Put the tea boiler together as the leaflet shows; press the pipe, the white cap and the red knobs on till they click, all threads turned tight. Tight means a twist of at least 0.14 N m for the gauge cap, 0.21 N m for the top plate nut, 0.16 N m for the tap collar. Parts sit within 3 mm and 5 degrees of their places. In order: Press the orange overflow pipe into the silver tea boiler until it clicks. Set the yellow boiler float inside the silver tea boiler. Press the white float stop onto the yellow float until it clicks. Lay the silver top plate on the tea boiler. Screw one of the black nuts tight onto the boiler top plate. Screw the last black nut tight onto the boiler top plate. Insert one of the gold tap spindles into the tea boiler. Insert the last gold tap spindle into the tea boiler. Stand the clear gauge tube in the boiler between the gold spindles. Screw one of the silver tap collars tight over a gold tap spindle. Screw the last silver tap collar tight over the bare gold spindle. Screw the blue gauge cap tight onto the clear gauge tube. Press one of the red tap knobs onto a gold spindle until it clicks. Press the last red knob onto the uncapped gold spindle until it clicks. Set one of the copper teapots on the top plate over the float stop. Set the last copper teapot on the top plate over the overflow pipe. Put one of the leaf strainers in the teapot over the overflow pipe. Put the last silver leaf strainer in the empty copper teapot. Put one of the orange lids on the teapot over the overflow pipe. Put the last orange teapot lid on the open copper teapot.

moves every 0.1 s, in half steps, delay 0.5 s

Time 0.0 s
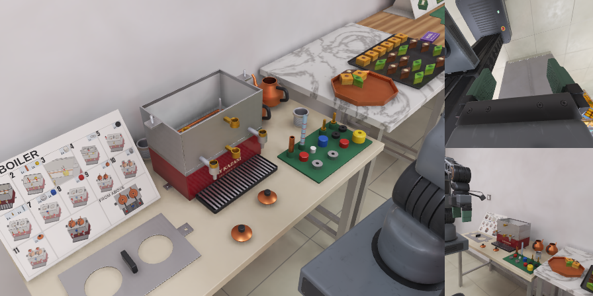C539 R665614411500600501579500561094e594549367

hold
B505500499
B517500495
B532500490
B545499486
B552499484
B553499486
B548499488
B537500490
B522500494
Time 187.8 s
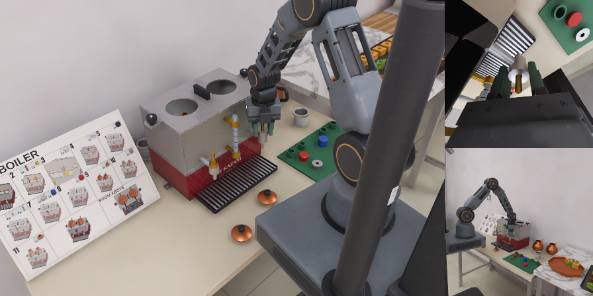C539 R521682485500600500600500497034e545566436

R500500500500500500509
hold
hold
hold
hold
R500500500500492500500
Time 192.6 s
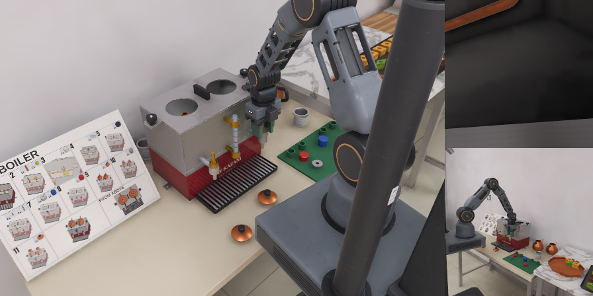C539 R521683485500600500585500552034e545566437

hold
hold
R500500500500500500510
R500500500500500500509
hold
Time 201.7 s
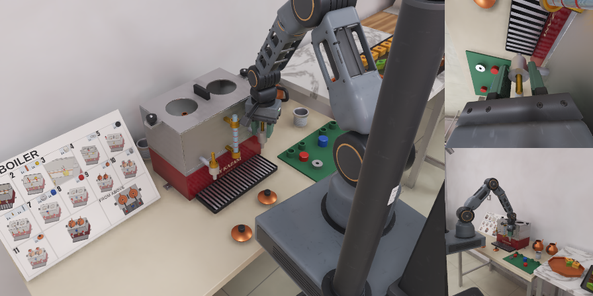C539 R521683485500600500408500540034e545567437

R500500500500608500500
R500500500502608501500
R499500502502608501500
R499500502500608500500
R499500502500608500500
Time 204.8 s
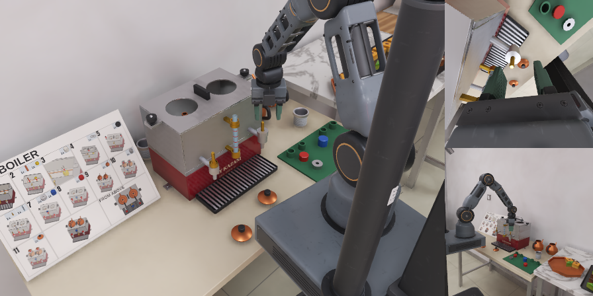C539 R526666485500600500600500498051e550559428

R583582500501486498500
R565596500500488500500
R546606499500492500500
R525600499
R509586500501498498500
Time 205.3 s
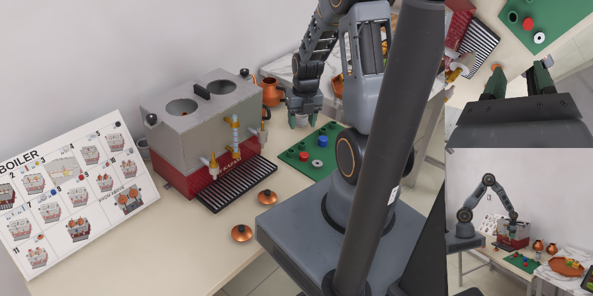C539 R553678485499600500599501513051e560560432

R503562499
R500538500
R500518500
R500508500
hold
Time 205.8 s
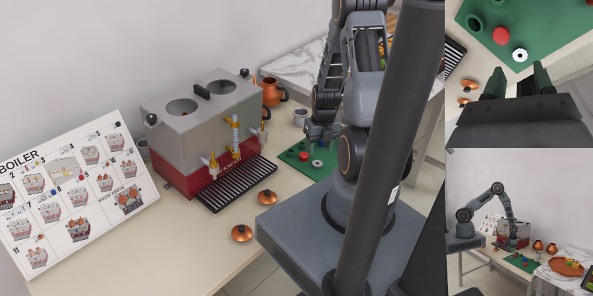C539 R566704485500600499598500520051e567574450

hold
hold
R500512500
R500526500
R501534503
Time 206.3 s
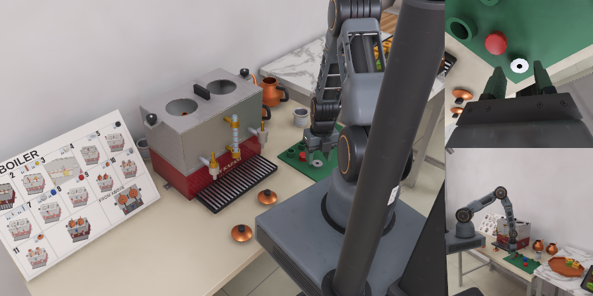C539 R566712485500600500598500521051e567582456

R500530500
R500518500
hold
R500500500
hold
R500500500500500500460
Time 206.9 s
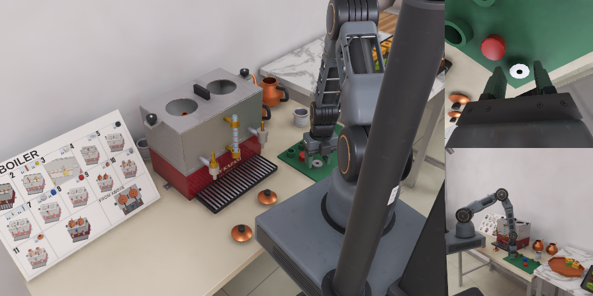C539 R566717485500600500598500521051e567586458

R500500500500500500460
R500500500500500500460
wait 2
R500500500500500500460
R500500500500500500465
hold
R500498500
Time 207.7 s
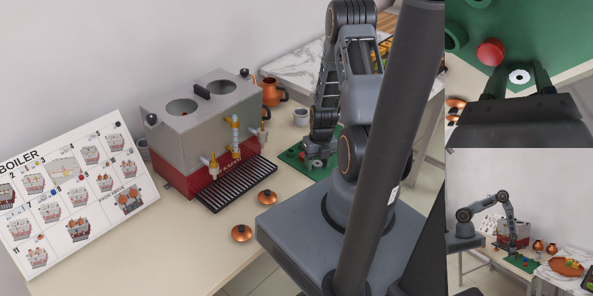C539 R566719485500600500598500521051e567588459

R500496500
R500492500
R500484500
R501472498
R499446497500498500500
R493422492500494500500
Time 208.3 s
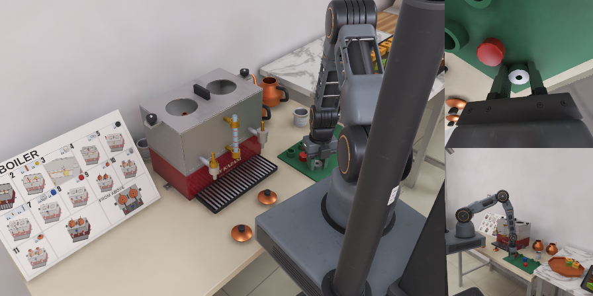C539 R566719485500600500598500521033e567588459

R477408475500482500500
R459406457500466500500
R443424437500450500500
R430448421497438501500
R422462415497432501500
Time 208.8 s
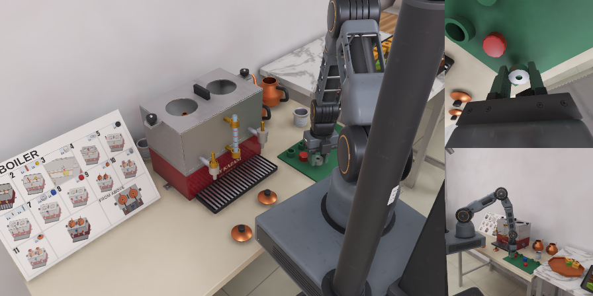C539 R566712485500600500598500521033e567582455

R417464417497430501500
R411464425499428502500
R403466434499426502500
R395466450500424500500
R388464465498424499500
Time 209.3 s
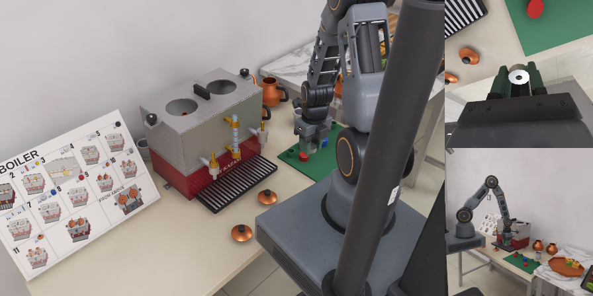C539 R554690471500600500583499555033e560563436

R383464482497426501500
R381466495499428502500
R381466504499430502500
R381468508499432502500
R391472511499438502500
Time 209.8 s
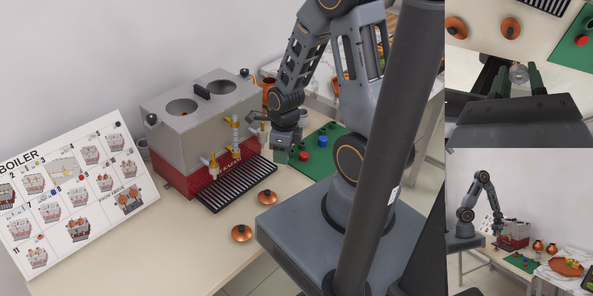C539 R529680452501600501529499596033e550555418

R410478510500448500500
R443494506500466500500
R474510502499484502500
R492512503
R497506501
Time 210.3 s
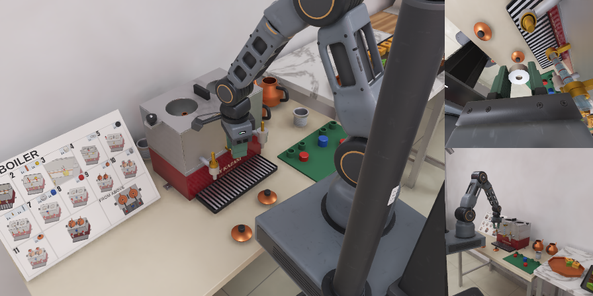C539 R497670450500600500463500593033e540556413

hold
R500502500
hold
hold
R500502500
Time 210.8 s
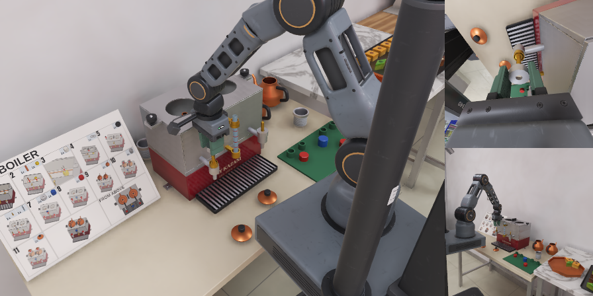C539 R483669451500600500439500579033e533560415

R503506499
R503510499
R501514498
R500522500
R500530500
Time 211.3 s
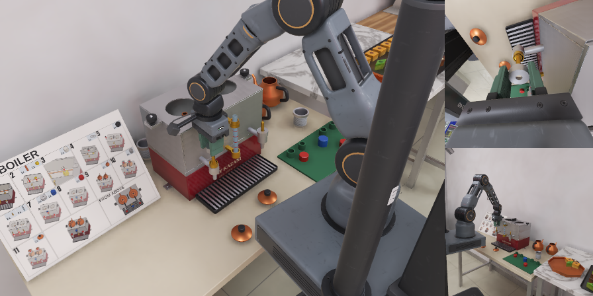C539 R483669451500600500439500579033e533560415

R500534500
R500536500
R500528500
R500518500
R500510500
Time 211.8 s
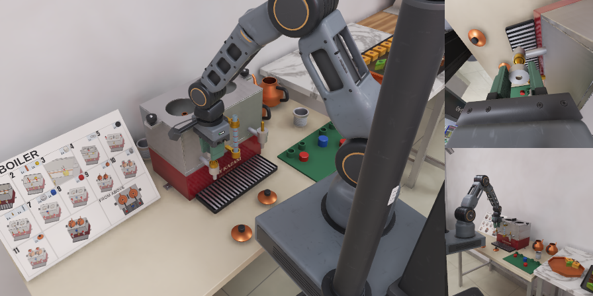C539 R484674450500600500439500579033e531561417

R500508500
R500506500
hold
hold
R502502501500546500500
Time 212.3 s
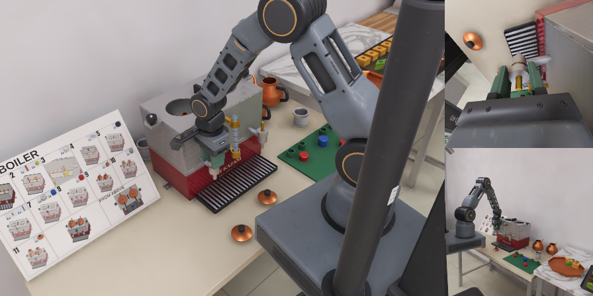C539 R483681450500600500439500579033e527565420

R502502501500592500500
R503502499500608500500
R503502499500608500500
R503502499500608500500
R501502498500610500500
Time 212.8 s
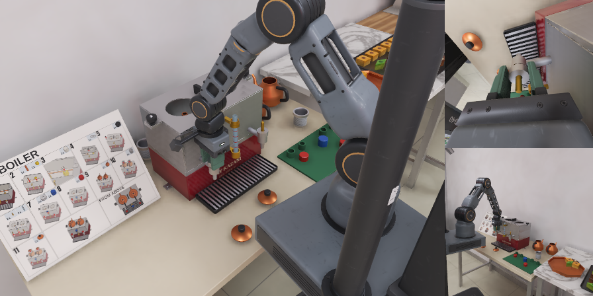C539 R483682451500600500443500582033e527565420

R502502496500610500500
R502502496500610500500
R502502496498610499500
R502502496498610499500
R502502496500610500500
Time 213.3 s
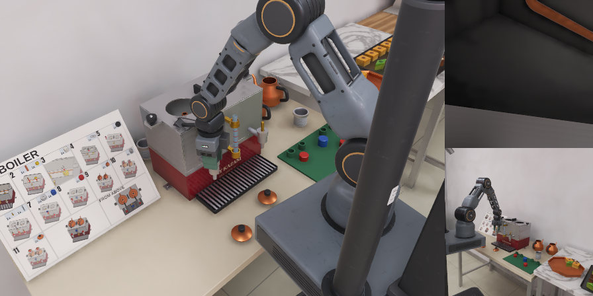C539 R483682451500600500539500592033e527565420

R500502496500610500500
R500502496498608499500
R500502496498608499500
R499502497500610500500
R497502496500602500500
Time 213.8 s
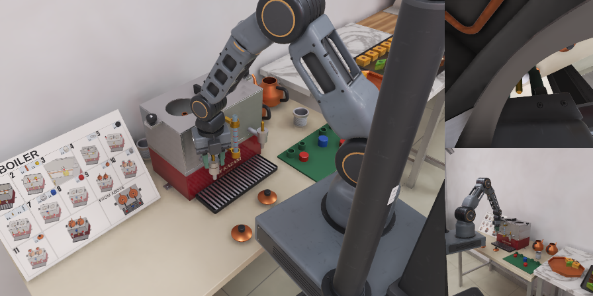C539 R484682451500600500599500514033e527565420

R497502496500564500500
hold
hold
hold
R500500500
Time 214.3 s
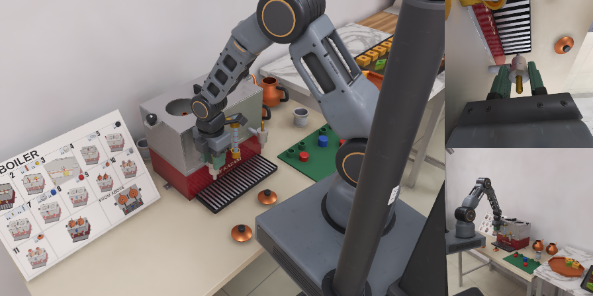C539 R484682451500600500563500423033e527565420

hold
hold
hold
R498500499500500500510
hold
hold
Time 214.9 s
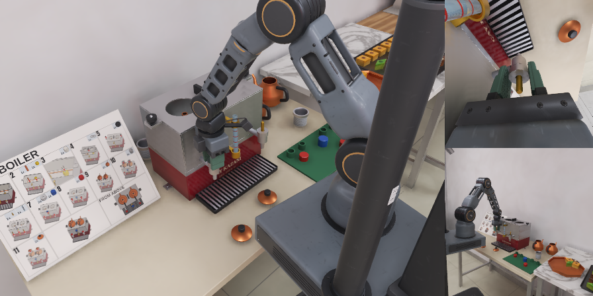C539 R484682451500600500548500412033e527565420

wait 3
R500500500500484500500
R500500500500442500500
R501500498500406500500
R501498498500394500500
R500498500498392499500
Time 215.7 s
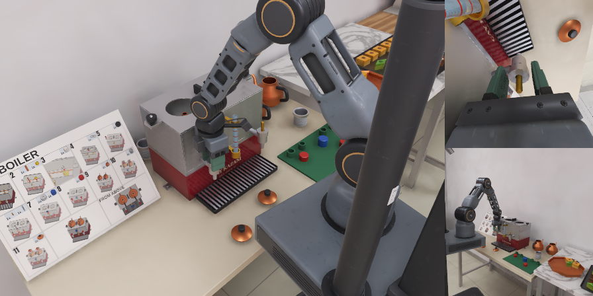C539 R484682451500600500548500412043e527565420

R499500502498392499500
R500502500500392500500
R500500500500392500500
R500500500500392500500
R500500500500392500500
